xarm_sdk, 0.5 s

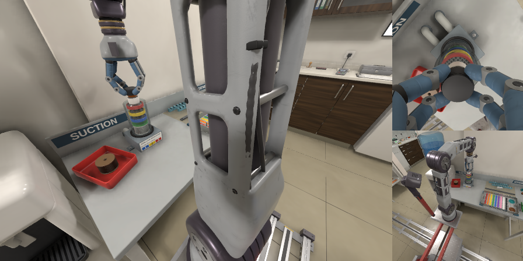R 750 -93 221, 0 0 -100, -67 -74 0, 15, tips 19 -15 145, 18 16 145, -18 16 145, -18 -16 145. Base. Camera 304 120 358, 51 -65 -57, -79 -61 0
arm.set_servo_cartesian([749.9, -92.9, 221.3, -180.0, -0.3, -42.2])
arm.set_gripper_position(103)
arm.move_thumb(19.1, -15.3, 144.8)
arm.move_index(18.4, 16.0, 145.1)
arm.move_middle(-18.4, 15.9, 145.0)
arm.move_ring(-18.4, -16.3, 144.7)
base.move(0.0, 0.0, 0.0)

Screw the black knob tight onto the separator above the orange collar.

arm.set_servo_cartesian([749.9, -92.8, 222.2, -179.6, 0.1, -88.4])
arm.set_gripper_position(108)
arm.move_thumb(19.1, -16.5, 144.9)
arm.move_index(18.4, 16.5, 144.5)
arm.move_middle(-18.4, 17.2, 145.2)
arm.move_ring(-18.4, -17.8, 145.0)
